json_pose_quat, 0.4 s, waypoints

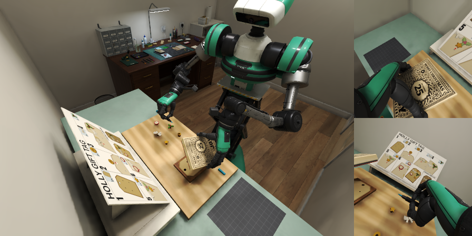R 544 -153 1007, 39 17 -90, 92 -8 38, 1, tips 18 35 107, 19 56 109, 7 46 62, -10 44 55, -22 42 50. L 581 100 1007, 24 -56 -79, -49 -78 40, 96, tips 16 25 117, 21 -110 121, 4 -109 125, -12 -109 121, -29 -103 103. Base. Camera 953 272 1543, -56 -48 -67, -65 76 0
{"right": {"position": [0.544, -0.153, 1.007], "rotation": [0.077, 0.706, 0.674, 0.205], "gripper": 0.001, "thumb": [0.018, 0.035, 0.107], "index": [0.019, 0.056, 0.109], "middle": [0.007, 0.046, 0.062], "ring": [-0.010, 0.044, 0.055], "little": [-0.022, 0.042, 0.050]}, "left": {"position": [0.581, 0.100, 1.007], "rotation": [0.261, 0.923, -0.211, 0.188], "gripper": 0.096, "thumb": [0.016, 0.025, 0.117], "index": [0.021, -0.110, 0.121], "middle": [0.004, -0.109, 0.125], "ring": [-0.012, -0.109, 0.121], "little": [-0.029, -0.103, 0.103]}, "base": [0.000, 0.000, 0.000]}

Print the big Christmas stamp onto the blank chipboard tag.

{"right": {"gripper": 0.000, "thumb": [0.019, 0.050, 0.099], "index": [0.022, 0.041, 0.098], "ring": [-0.011, 0.044, 0.056], "little": [-0.021, 0.042, 0.051]}, "left": {"position": [0.582, 0.088, 0.969], "rotation": [0.069, 0.985, -0.119, 0.103], "gripper": 0.074, "thumb": [0.014, -0.006, 0.124], "index": [0.021, -0.086, 0.128], "middle": [0.005, -0.087, 0.126], "ring": [-0.012, -0.100, 0.123], "little": [-0.028, -0.104, 0.102]}}
